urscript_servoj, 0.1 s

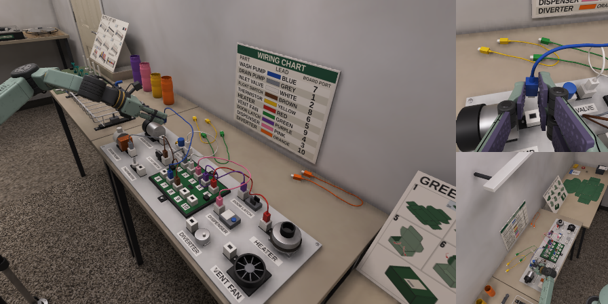R joints -52 97 78 128 127 73 -71, 779 -123 987, 80 -17 -58, -21 -98 1, 15. Torso joints 618. Base. Camera 360 -953 1450, 56 60 -57, 74 -67 3
servoj([-0.9144, 1.7002, 1.3554, 2.2346, 2.2150, 1.2711, -1.2411])
rq_move(223)
set_torso([0.618])
set_base([0.000, 0.000, 0.0000])

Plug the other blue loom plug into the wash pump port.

servoj([-0.8944, 1.7501, 1.4003, 2.2861, 2.3065, 1.3267, -1.4152])
rq_move(254)
